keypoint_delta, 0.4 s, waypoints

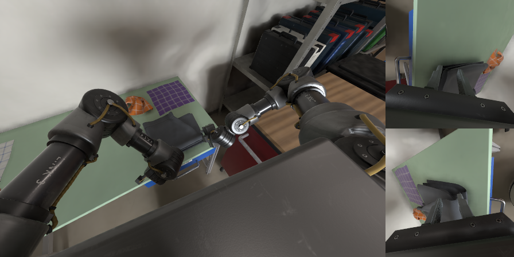R 65 647 395, -30 79 53, 39 61 -68, 36. L -185 647 252, -30 80 53, -39 -61 69, 36. Base. Head -22 56. Camera 1517, 0 83 56, 100 0 0

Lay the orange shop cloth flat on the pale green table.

R511416531520538466527517455 L449416495519538467525517456 B500500500
